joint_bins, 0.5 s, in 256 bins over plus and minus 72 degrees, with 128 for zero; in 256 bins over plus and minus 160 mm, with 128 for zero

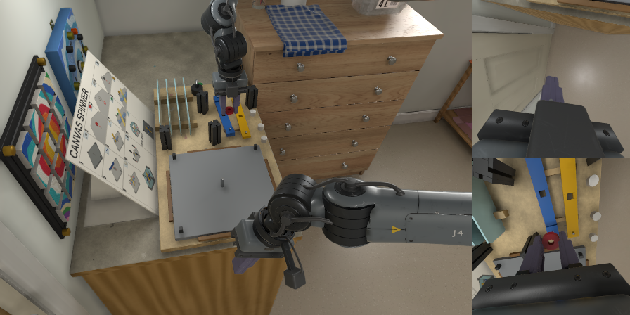R joints 18 56 -75 107 -46 -45 26, 217 -265 920, 0 0 -100, -100 0 0, 28. L joints -31 32 -19 115 -4 -57 -50, 291 250 965, 37 0 -93, -93 0 -37, 0. Torso joints 787. Base. Camera 373 506 1572, -16 -65 -74, -98 19 4

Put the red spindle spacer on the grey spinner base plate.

135 94 134 117 95 112 156 1 128 128 128 128 128 128 128 0 128 128 128 128
